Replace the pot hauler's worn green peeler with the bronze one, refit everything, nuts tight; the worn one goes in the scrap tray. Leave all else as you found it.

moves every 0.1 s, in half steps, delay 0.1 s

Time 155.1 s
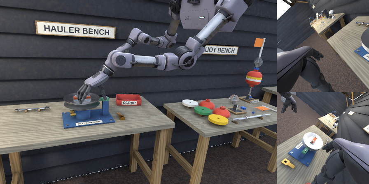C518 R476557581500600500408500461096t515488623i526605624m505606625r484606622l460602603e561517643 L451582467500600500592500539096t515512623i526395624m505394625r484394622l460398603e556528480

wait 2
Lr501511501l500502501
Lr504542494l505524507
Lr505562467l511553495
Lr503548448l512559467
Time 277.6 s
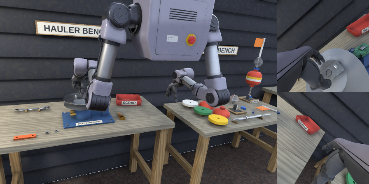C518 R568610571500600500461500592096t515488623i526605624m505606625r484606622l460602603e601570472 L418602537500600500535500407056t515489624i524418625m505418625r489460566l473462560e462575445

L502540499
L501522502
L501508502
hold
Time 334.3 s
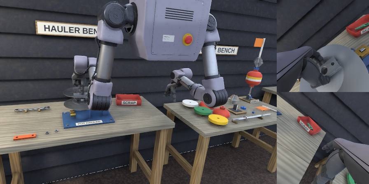C518 R564610569500600500462500592096t515488623i526605624m505606625r484606622l460602603e597570470 L419598538500600498534498406038t516480624i523427625m505428625r488457556l472459551e462576449

L498494501
L498498501
L498500501
L498498501
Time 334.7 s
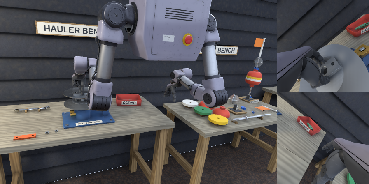C518 R564610568500600500462500592096t515488623i526605624m505606625r484606622l460602603e597570470 L419599537500600498535498406038t516480624i523427625m505428625r488457556l472459551e463576449

L498498501
L498500501
L498502501
L499502503
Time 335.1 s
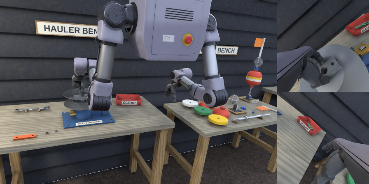C518 R564610569500600500462500592096t515488623i526605624m505606625r484606622l460602603e597570470 L419601537500600498535498406038t516480624i523427625m505428625r488457556l472459551e463576448

L499502503
L498502501
L497502502
L497502502
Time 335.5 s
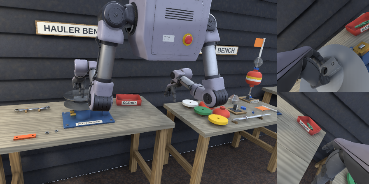C518 R564610569500600500462500592096t515488623i526605624m505606625r484606622l460602603e597570470 L419603537500600498535498406038t516480624i523427625m505428625r488457556l472459551e464576448

L498500501
L498500501t503462486i498520495
L498502501
L498502501
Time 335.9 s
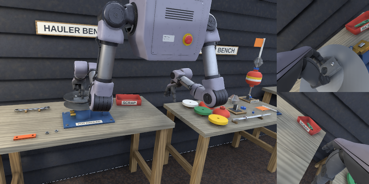C518 R564610568500600500462500592096t515488623i526605624m505606625r484606622l460602603e597570470 L419606537500600498535498406038t515480624i523427625m505428625r488457556l472459551e464576447

L498502501
L498502501
L498500501
L498498501
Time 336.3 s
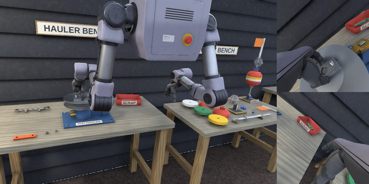C518 R564610569500600500462500592096t515488623i526605624m505606625r484606622l460602603e597570470 L419608538500600498535498406038t515480624i523427626m505428626r488457556l472459551e465576447

L498500501
L498500501
L498500501
hold
L498492501
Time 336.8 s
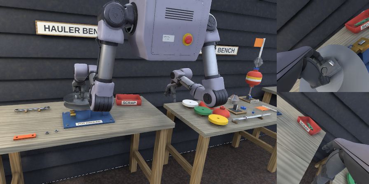C518 R564610568500600500462500592096t515488623i526605624m505606625r484606622l460602603e597570470 L419609538500600499535499406037t515480624i523427626m505428625r488457556l472459551e465576447

hold
L498492501
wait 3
L498500501t502474493i499513497m500513495
Lt500494499i500503499m500503499
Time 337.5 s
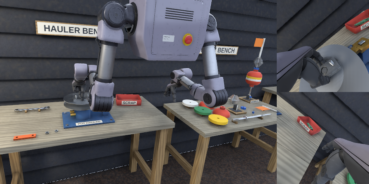C518 R564610569500600500462500592096t515488623i526605624m505606625r484606622l460602603e597570470 L419608538500600499535499406037t515480624i523427626m505428625r488457556l472459551e465576447

Lt500501500i500499500m500499500
L500500500
Li500499500m500499500
Lt500499500i500499500m500499500
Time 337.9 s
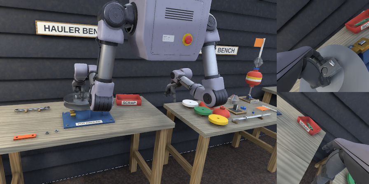C518 R564610569500600500462500592096t515488623i526605624m505606625r484606622l460602603e597570470 L419609538500600499535499406042t515483625i523426626m505426625r488457556l472459551e465576447

Lt500502500i500496500m500496500
L500500500t500506499i501494500m500493500r500502504l500502503
Lt500508499i501492500m500491500r500503506l501503505
Lt500504500i500495500m500495500r500503507l501502506
Li500498500r500501505l500501505
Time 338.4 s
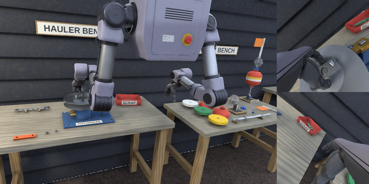C518 R564610569500600500462500592096t515488623i526605624m505606625r484606622l460602603e597570470 L419608538500600498535499406057t515490624i524418626m505418626r489459561l473462555e465576447

Lr500500504
Lt500499500l500500502
hold
hold
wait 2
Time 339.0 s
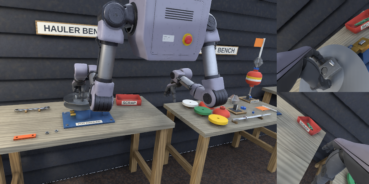C518 R564610569500600500462500592096t515488623i526605624m505606625r484606622l460602603e597570470 L419609538500600498535499406057t515489624i524417626m505417626r489460566l473462559e465576447

L502500499
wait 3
L500486500t500497500i500502500m500503500
L497470499t500495500i500505500m500505500
L478456500t500495500m500505500
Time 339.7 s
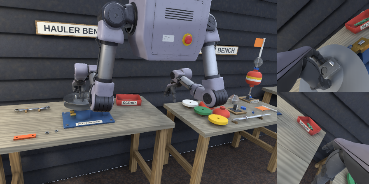C518 R564610569500600500462500592096t515488623i526605624m505606625r484606622l460602603e597570470 L419608538500600498535498406057t515489624i524417626m505417626r489460566l473462559e465576447

L455454500t500495500
L422468498t501487498i500506499m500506498r500500498l500500498
L400488493t500501500i500501500m500501500r500500501l500500501
L390498478t500503500m500499500r500500501l500500501
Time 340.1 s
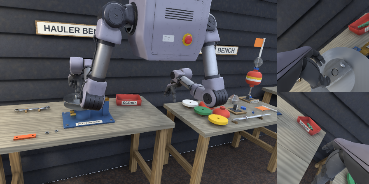C518 R564610569500600500462500592096t515488623i526605624m505606625r484606622l460602603e597570470 L410600538500600498534499406041t515480624i523424625m505424625r489460565l473462559e452574446

L394498461
L403500442
L409500430
L416500421503498501500
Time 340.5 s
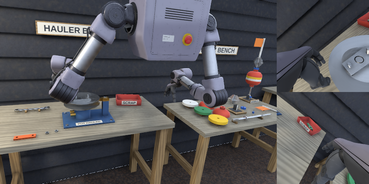C518 R564610569500600500462500592096t515488623i526605624m505606625r484606622l460602603e597570470 L389599530500600498534498406045t515483624i523423626m505423625r489460566l473462560e427561433

L420502416
L427504414
L431510409
L437520407
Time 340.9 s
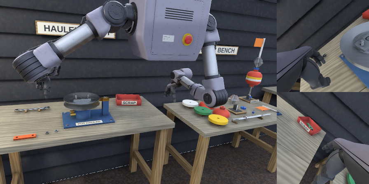C518 R564610569500600500462500592096t515488623i526605624m505606625r484606622l460602603e598570470 L372600513500600499535499406045t515483624i523423626m505423625r489460566l473462560e408533416

L447532408
L466546410
L482560409
L497572414
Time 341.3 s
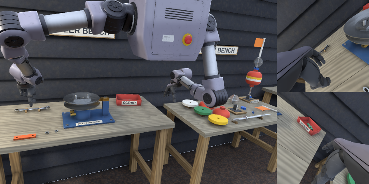C518 R564610569500600500462500592096t515488623i526605624m505606625r484606622l460602603e597570470 L362605497500600499535499406045t515483624i523423626m505423625r489460566l473462560e398508414

L504580419500498500500
L510582427
L510582434
L508574457
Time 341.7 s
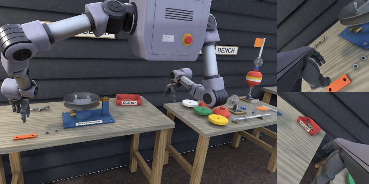C518 R564610569500600500462500592096t515488623i526605624m505606625r484606622l460602603e597570470 L361622477500600500536500407045t515483624i523423626m505423625r489460566l473462560e406519406

L504560483
L501536497
hold
hold
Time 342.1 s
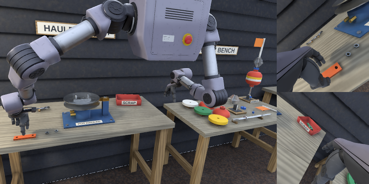C518 R564610569500600500462500592096t515488623i526605624m505606625r484606622l460602603e597570470 L363634472500600500536500407045t515483624i523423626m505423625r489460566l473462560e414532406

hold
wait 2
L500500500
hold
hold
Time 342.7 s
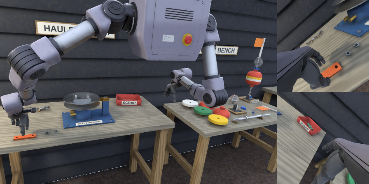C518 R564610569500600500462500592096t515488623i526605624m505606625r484606622l460602603e597570470 L362634472500600499536499407045t515483624i523423626m505423625r489460566l473462560e414532406

L500518500503502501500
L497534499
L500538500502502499500
L501532502
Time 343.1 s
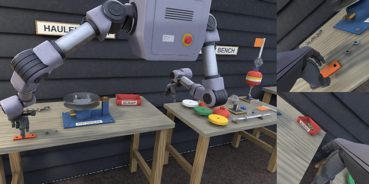C518 R564610569500600500462500592096t515488623i526605624m505606625r484606622l460602603e597570470 L362639472500600501535501406045t515483624i523423626m505423625r489460566l473462560e415536408

L498518501
hold
hold
hold
Lt500499500i500502499m500501500
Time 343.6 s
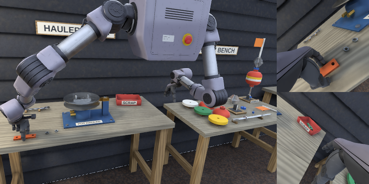C518 R564610569500600500462500592096t515488623i526605624m505606625r484606622l460602603e597570470 L362642472500600501535500406045t515483624i523423626m505423625r489460566l473462560e417540410

Lt500495500i499506499m500505500
Li500505500
Lm500505500
Lt500497500i500503500m500505500
Lt500497500i500504500m500504500
